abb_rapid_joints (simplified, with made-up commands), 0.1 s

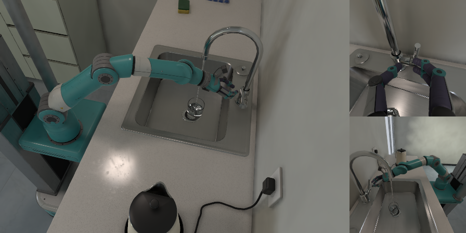R joints -19 43 59 -12 16 95, 719 215 1031, 86 26 -44, 28 -96 0, 20, tips 0 -18 122, 10 16 123, -10 16 123. Torso joints 452. Camera 607 -515 1791, -9 58 -81, 98 21 5
MoveAbsJ [-18.7,43.3,59.5,-12.2,15.6,95.1], v10, fine, tool0;
g_MoveTo 19.5;
Set_thumb [0.0,-17.7,121.7];
Set_index [9.7,16.2,123.1];
Set_middle [-9.7,16.3,122.8];
Set_torso [451.9];

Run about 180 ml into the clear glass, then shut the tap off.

MoveAbsJ [-18.6,44.4,57.4,-11.9,16.5,94.3], v100, fine, tool0;
g_MoveTo 19.8;
Set_thumb [0.0,-17.5,121.6];
Set_index [9.7,15.6,122.8];
Set_middle [-9.7,16.6,122.9];
